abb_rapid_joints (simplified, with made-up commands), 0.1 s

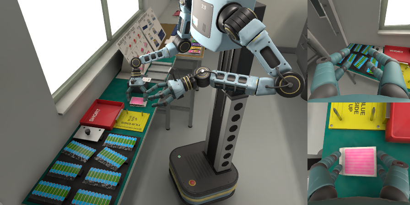R joints -2 7 -2 83 36 -74 22, 413 -165 828, 12 46 -88, 90 -43 -10, 80, tips 19 -48 131, 19 48 131, -19 50 131, -19 -50 131. L joints -39 47 -9 143 -35 -40 148, 422 231 1111, 95 -7 -30, -13 -98 -17, 40, tips 19 28 131, 19 -28 131, -19 -28 131, -19 28 131. Torso joints 881. Base. Camera 621 986 1675, -21 -77 -60, -96 28 -3
T_ROB_R: MoveAbsJ [-1.9,7.5,-2.2,83.1,36.1,-74.3,21.9], v10, fine, tool0;
T_ROB_R: g_MoveTo 80.3;
T_ROB_R: Set_thumb [18.6,-48.1,130.8];
T_ROB_R: Set_index [18.6,48.5,131.0];
T_ROB_R: Set_middle [-18.6,49.8,130.6];
T_ROB_R: Set_ring [-18.6,-50.2,130.6];
T_ROB_L: MoveAbsJ [-39.1,47.5,-9.1,143.1,-34.9,-39.6,147.9], v10, fine, tool0;
T_ROB_L: g_MoveTo 39.5;
T_ROB_L: Set_thumb [18.9,28.0,131.5];
T_ROB_L: Set_index [18.6,-27.7,131.0];
T_ROB_L: Set_middle [-18.6,-28.0,131.1];
T_ROB_L: Set_ring [-18.6,27.8,131.0];
Set_torso [880.8];
Set_base [0.0,0.0,0.0];

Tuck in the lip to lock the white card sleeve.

T_ROB_R: MoveAbsJ [-1.5,7.5,-2.2,82.4,36.3,-74.1,21.5], v30, fine, tool0;
T_ROB_R: g_MoveTo 80.9;
T_ROB_R: Set_thumb [18.6,-48.7,131.1];
T_ROB_R: Set_index [18.6,48.8,131.3];
T_ROB_R: Set_middle [-18.6,45.8,131.6];
T_ROB_R: Set_ring [-18.6,-45.7,131.6];
T_ROB_L: MoveAbsJ [-39.0,47.5,-9.1,143.1,-34.8,-39.6,147.9], v10, fine, tool0;
T_ROB_L: Set_thumb [18.9,28.8,131.0];
T_ROB_L: Set_index [18.6,-28.0,131.5];
T_ROB_L: Set_middle [-18.6,-28.0,131.5];
T_ROB_L: Set_ring [-18.6,27.8,131.1];
Set_base [0.0,0.1,0.0];
